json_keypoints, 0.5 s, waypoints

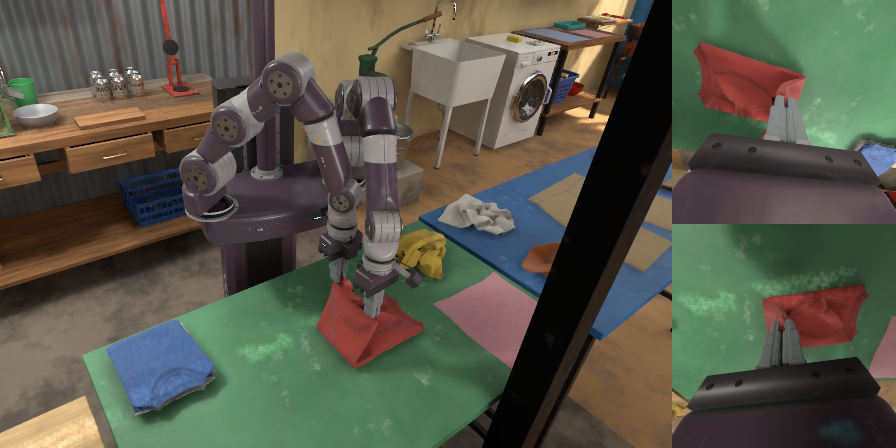R 304 48 961, 0 -1 -100, -17 99 -1, 6. L 442 63 960, 1 -1 -100, 27 -96 1, 4. Base. Camera 1100 -418 1709, -73 41 -55, 46 89 6
{"right": {"points": [304.3, 48.8, 1081.1, 306.2, 34.8, 961.2, 301.7, 60.6, 961.0]}, "left": {"points": [441.5, 64.1, 1080.0, 445.3, 51.7, 960.1, 439.1, 74.5, 959.9]}, "base": [0.0, 0.0, 0.000]}

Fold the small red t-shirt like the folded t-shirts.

{"right": {"points": [296.9, 102.3, 1065.3, 298.5, 89.2, 945.3, 294.1, 114.6, 945.2]}, "left": {"points": [434.3, 118.3, 1065.2, 437.9, 108.5, 945.2, 432.1, 127.7, 945.2]}, "base": [0.1, -0.1, 0.000]}
